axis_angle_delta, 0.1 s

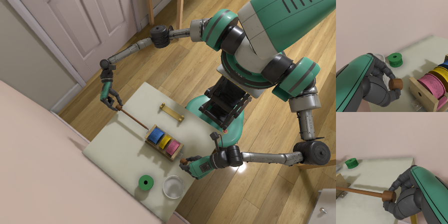R 630 -365 953, 1 80 -61, 98 12 16, 11, tips 15 28 124, 15 63 125, 7 45 63, -10 42 56, -22 42 51. L 614 77 1007, 13 -50 -86, -96 13 -23, 11, tips 15 -29 124, 16 -65 125, 7 -45 63, -10 -42 56, -22 -41 51. Camera 738 100 1885, -26 -25 -93, -68 73 -1

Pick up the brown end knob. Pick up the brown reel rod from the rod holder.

right position: 0.1 0.8 -0.2; rotation: -0.55 -0.54 -0.64 0.5; gripper: 0.0; thumb: 0.4 3.5 -1.6; index: 0.7 -3.6 -1.8; middle: 0.0 0.0 0.0; ring: 0.0 0.0 0.0; little: 0.0 0.0 0.0
left position: -1.3 1.1 -0.9; rotation: -0.95 0.16 0.27 9.2; gripper: 0.0; thumb: 0.1 -1.2 -0.3; index: 0.1 1.2 -0.3; middle: 0.0 0.0 0.0; ring: 0.0 0.0 0.0; little: 0.0 0.0 0.0
